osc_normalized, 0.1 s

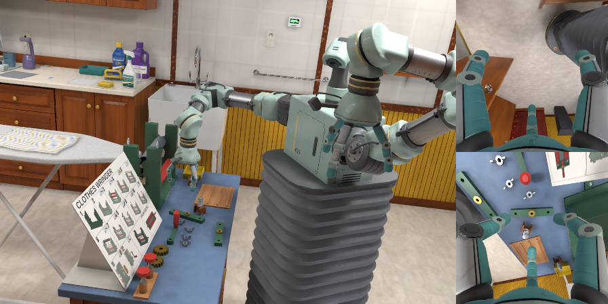R 401 -294 158, 0 -1 -100, 20 -98 1, 80, tips 0 -48 147, 41 24 147, -41 24 147. L 275 420 523, -1 -1 -100, 0 -100 1, 142, tips 0 82 147, 71 -41 147, -71 -41 147. Base. Camera 858 1111 840, -38 -86 -35, -92 37 9

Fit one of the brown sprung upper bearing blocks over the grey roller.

[-0.008, -0.018, -0.002, 0.005, -0.003, 0.000, -0.13, 0.000, 0.000, 0.000, 0.000, 0.000, 0.000, 0.000, 0.000, 0.000, -0.012, -0.025, 0.010, 0.005, -0.002, 0.000, -1.00, 0.000, 0.000, 0.000, 0.000, 0.000, 0.000, 0.000, 0.000, 0.000, -0.059, -0.131, 0.000]
